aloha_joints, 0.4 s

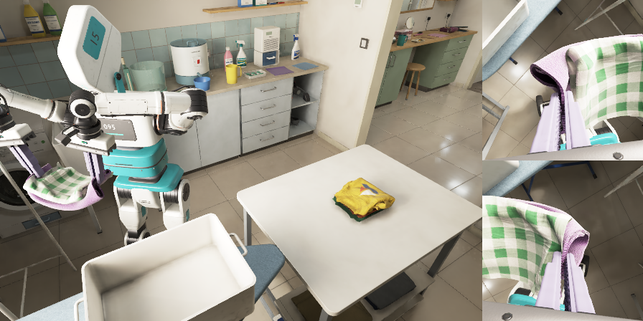R joints 137 32 -109 93 -46 88 57, 422 -108 407, 0 17 -98, -1 -98 -17, 6. L joints 132 34 -103 94 -50 91 -121, 419 109 406, 0 -18 -98, 0 -98 18, 7. Torso joints 399. Base. Camera 1031 688 952, -81 -15 -57, -16 99 -3
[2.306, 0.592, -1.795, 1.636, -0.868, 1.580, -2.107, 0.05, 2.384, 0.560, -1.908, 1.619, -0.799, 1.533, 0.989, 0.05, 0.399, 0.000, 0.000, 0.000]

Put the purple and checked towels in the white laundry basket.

[2.307, 0.592, -1.795, 1.637, -0.867, 1.581, -2.104, 0.04, 2.385, 0.560, -1.907, 1.620, -0.799, 1.533, 0.988, 0.05, 0.400, 0.006, 0.000, 0.018]
